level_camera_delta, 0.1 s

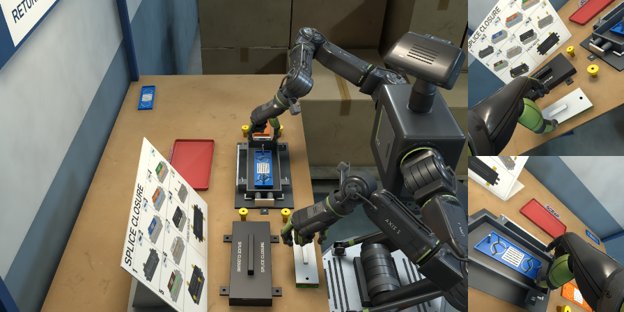R 70 901 1196, 0 100 0, -100 0 3, 38, tips 15 10 125, 15 83 126, 6 44 74, -10 40 66, -21 39 59. L 158 914 787, 0 100 0, 100 0 -3, 61, tips 15 -9 125, 24 -85 126, 7 -85 125, -10 -40 66, -21 -39 60. Base. Camera 996, -2 63 78, 100 2 0

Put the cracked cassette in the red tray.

R499501455500499500499t500500500i500500500m500500500r500500500l500500500 L500500500500500500499t500500500i500500500m500500500r500500500l500500500 B500500500
